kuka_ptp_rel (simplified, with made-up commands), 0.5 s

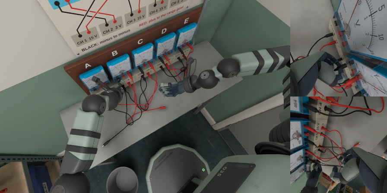R joints 77 72 87 132 28 17 82, 460 -134 175, 64 77 -4, 1 -7 -100, 11, tips 14 23 91, 14 56 91, 5 36 62, -8 34 55. L joints 77 19 101 77 57 17 65, 603 -39 137, 42 -84 -34, -9 -41 91, 1, tips 14 -29 90, 15 -47 92, 6 -38 53, -9 -36 46. Torso joints 761. Base. Camera 290 88 762, 29 -24 -93, -66 -75 -1

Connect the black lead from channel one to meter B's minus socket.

R: PTP_REL {A1 -0.01, A2 -0.24, A3 -0.01, A4 -0.42, A5 0.03, A6 -0.20, A7 -0.01}
R: GRIP(11.4)
L: PTP_REL {A1 -0.88, A2 0.06, A3 0.99, A4 -4.53, A5 -3.56, A6 -4.98, A7 -2.99}
L: GRIP(0.0)
